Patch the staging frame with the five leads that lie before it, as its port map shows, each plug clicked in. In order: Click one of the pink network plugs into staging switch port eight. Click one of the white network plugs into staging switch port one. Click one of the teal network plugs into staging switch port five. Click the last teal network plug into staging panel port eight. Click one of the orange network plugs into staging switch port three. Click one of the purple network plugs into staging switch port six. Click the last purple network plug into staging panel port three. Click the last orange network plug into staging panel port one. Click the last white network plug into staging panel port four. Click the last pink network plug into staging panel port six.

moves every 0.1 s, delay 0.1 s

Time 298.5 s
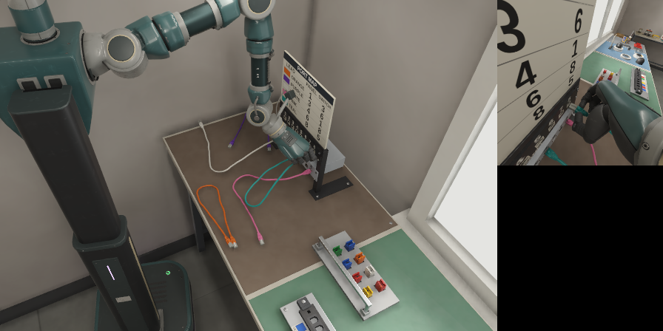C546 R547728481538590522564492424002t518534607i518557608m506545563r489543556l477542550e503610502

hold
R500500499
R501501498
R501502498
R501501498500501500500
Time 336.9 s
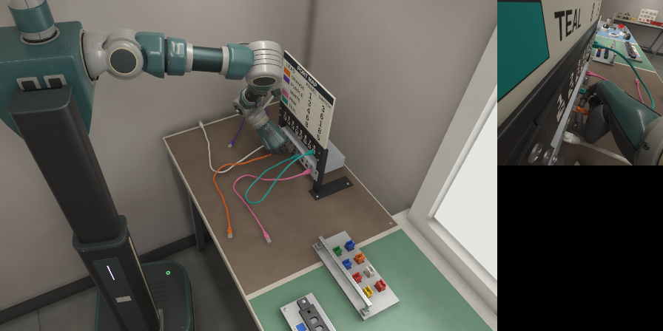C546 R536750511546587518544495410002t518534606i520558608m506545562r490543555l478542550e511644481

R503500501502500497500
R502499501502500497500
Rt503512495i501489493m500500501l501500501
R502500501t503514493i501487491
R502499501t504516492i502485490
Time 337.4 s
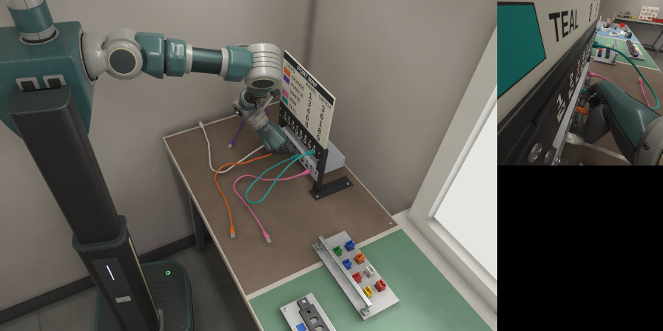C546 R537750512549585520544495410002t518534606i520558608m506545562r490543555l478542550e510646480

Rt503518490i501483488
Rt503521488i502481486
Rt504521488
hold
hold
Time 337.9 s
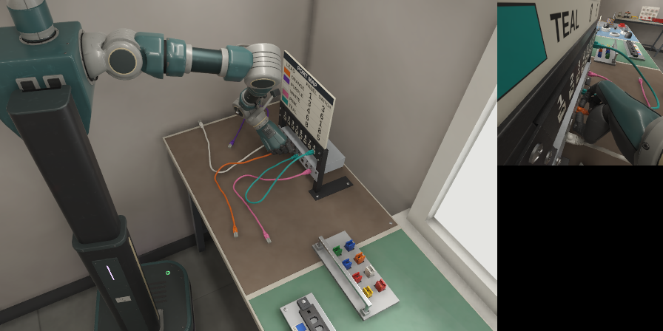C546 R538750512549585520544495410002t517535606i519558608m506545563r490543555l478542551e510646480

hold
R503499502
R504499502
R506499503
R507499504
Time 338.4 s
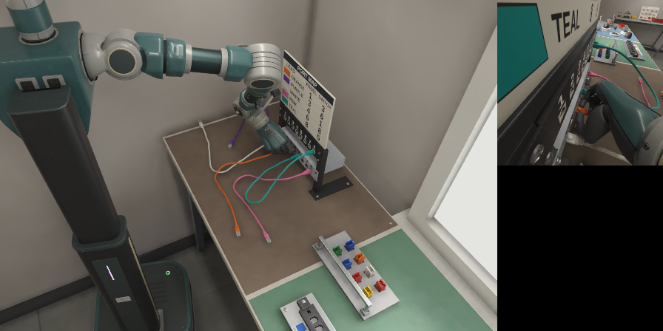C546 R538750512549585520544495410002t517535606i519558608m506545563r490543555l478542551e510646480

R509499505500499499500
R510499506
Rt504521488
hold
hold
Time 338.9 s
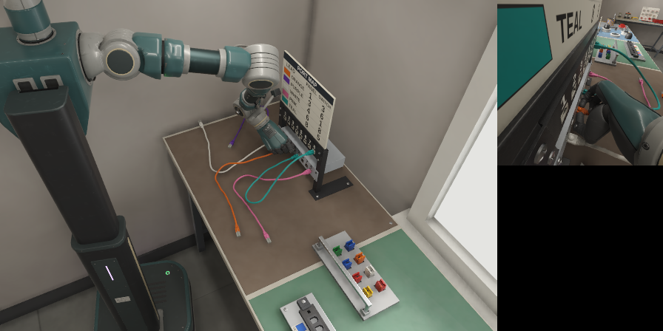C546 R538749512549585519544495410002t516535605i518558608m506545563r490543555l478542551e510646480

hold
R506500503
R503500502
R501500501
R498500499
R496500498
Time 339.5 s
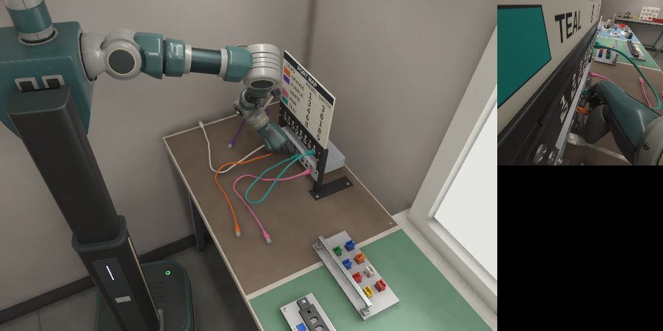C546 R538749512549585520544495410002t516535605i519558608m506545563r490543555l478542551e510646480

R494500497500500500500
hold
hold
hold
R498498499500500500500
hold
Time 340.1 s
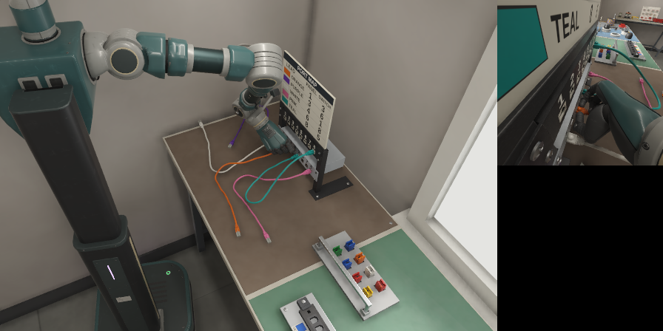C546 R538749512550584520544495410002t517535606i519558609m506545563r490543555l478542551e510646480

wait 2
Rt502513493i502487492
Rt500502499i500497499
Rt500499500i500501500
Rt500498500i500502500
Rt500498500i500502500
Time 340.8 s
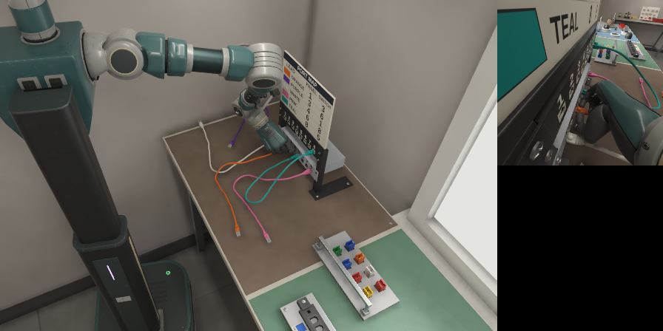C546 R538749512550584520544495410003t516534607i519559609m506545563r490543555l478542551e510646480

R499500499t500498500i500502500
hold
Ri500502499m500499504r500498504l500498503
R497497498m500499505
R492489496t501500500r500499502
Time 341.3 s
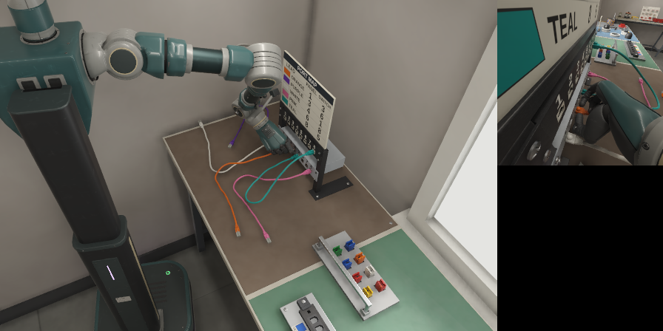C546 R537749512550584520544495410007t516532606i519563609m506544565r490542558l478541552e510646480

R486483493500502501500m500500503r500500502l501500502
R478479491500506501500i499499500m500499504r500500503l501499504
R473480490500511502500m500499505r500500504
R472484491500516503500m500500504l500499504
R473488493500519504500r500500502l500500502
